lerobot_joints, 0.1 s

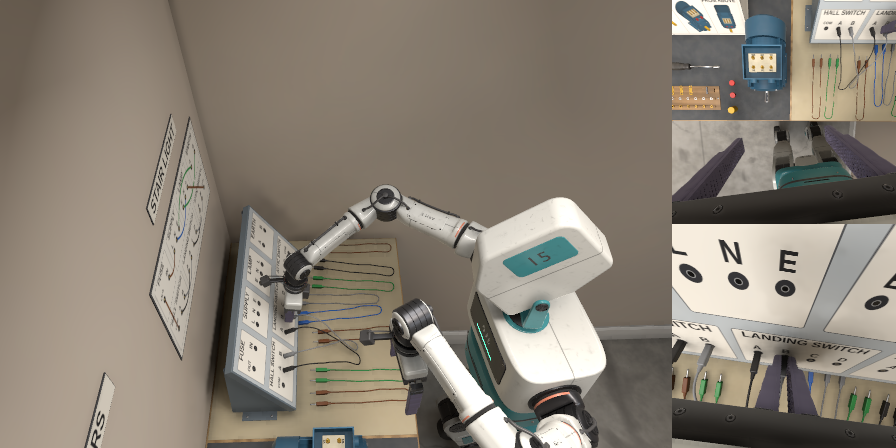R joints 96 44 -111 73 93 -67 38, 598 -333 906, 17 -2 -98, -15 -99 0, 10. L joints 139 23 -100 93 -45 98 -111, 366 74 1229, 0 0 -100, 0 -100 0, 128. Torso joints 389. Base. Camera 580 608 2427, -9 -64 -76, -99 17 -2
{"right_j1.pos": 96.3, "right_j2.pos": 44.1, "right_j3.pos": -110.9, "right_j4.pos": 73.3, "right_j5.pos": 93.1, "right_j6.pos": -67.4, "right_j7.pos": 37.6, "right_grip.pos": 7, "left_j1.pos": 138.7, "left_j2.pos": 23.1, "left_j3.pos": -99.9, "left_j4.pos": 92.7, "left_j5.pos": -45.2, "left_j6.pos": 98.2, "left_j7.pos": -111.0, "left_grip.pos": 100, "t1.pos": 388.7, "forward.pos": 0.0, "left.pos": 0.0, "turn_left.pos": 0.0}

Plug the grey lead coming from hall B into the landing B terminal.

{"right_j1.pos": 96.3, "right_j2.pos": 44.1, "right_j3.pos": -110.9, "right_j4.pos": 73.4, "right_j5.pos": 93.2, "right_j6.pos": -67.4, "right_j7.pos": 37.5, "right_grip.pos": 17, "left_j1.pos": 138.6, "left_j2.pos": 23.1, "left_j3.pos": -99.9, "left_j4.pos": 92.7, "left_j5.pos": -45.2, "left_j6.pos": 98.2, "left_j7.pos": -111.0, "left_grip.pos": 100, "t1.pos": 388.8, "forward.pos": -0.1, "left.pos": 0.0, "turn_left.pos": 0.0}
